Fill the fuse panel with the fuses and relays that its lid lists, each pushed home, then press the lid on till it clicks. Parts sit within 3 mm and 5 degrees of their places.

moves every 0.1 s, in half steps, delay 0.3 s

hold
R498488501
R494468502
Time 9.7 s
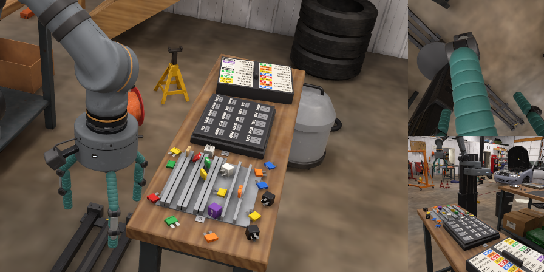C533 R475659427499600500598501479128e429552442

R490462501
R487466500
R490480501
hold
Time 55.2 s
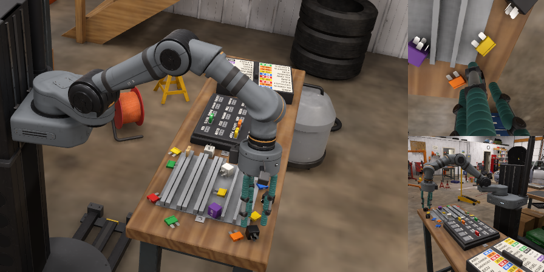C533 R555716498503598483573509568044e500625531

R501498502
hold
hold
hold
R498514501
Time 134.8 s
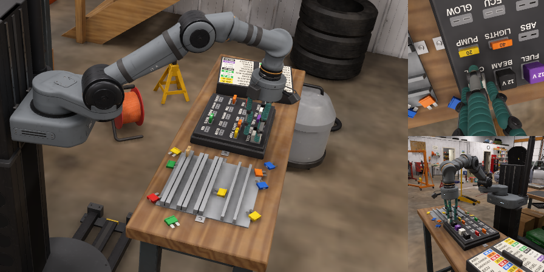C533 R562711588494600501472497596033e511629574

R500500500500498500507
R500498500
R500498500500500500500
R500496500
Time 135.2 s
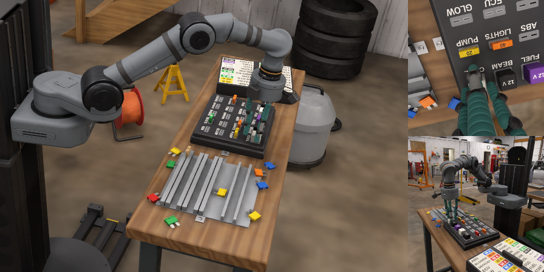C533 R562711588494600501472497596035e510629573

R500480500
R496462495500502500505
R476458468500508500500
R453466435499516498500
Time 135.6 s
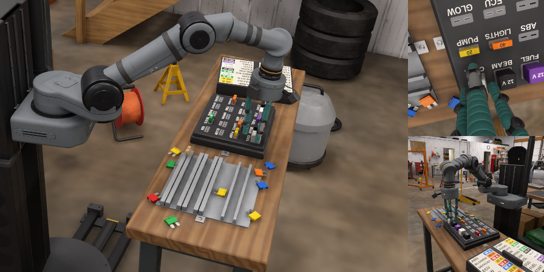C533 R562711588494600501471497596040e510629573

R437482408499520498500
R429498398498522501500
R430512400498524501500
R430518400498524501500
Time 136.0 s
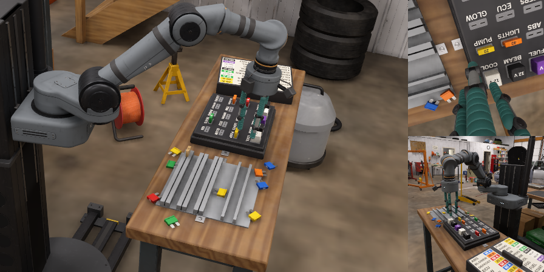C533 R557703581495600501477498597045e503622567

R427518399500524500500
R427516399499524498500
R429516398498524499500
R429516398498524501500
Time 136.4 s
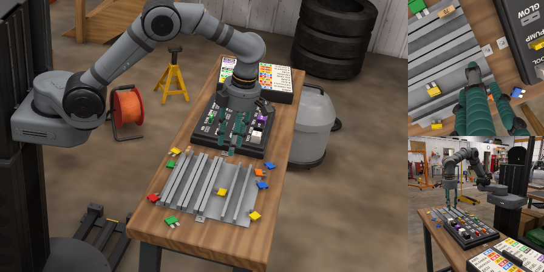C533 R540705557496600501497499600045e488614553

R430518400500524500500
R429518398499524498500e442496447
R429518398498524499500
R431520402498522501500
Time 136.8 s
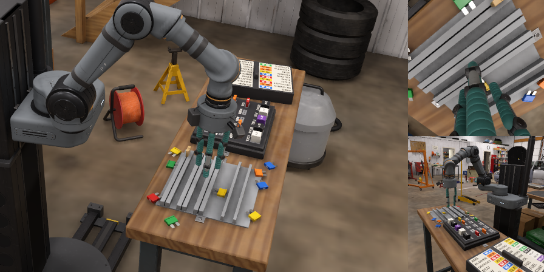C533 R524709535498600501515500599045e474609540

R438524412500520500500
R449526428499518498500
R467524452498512499500
R482520476498506501500
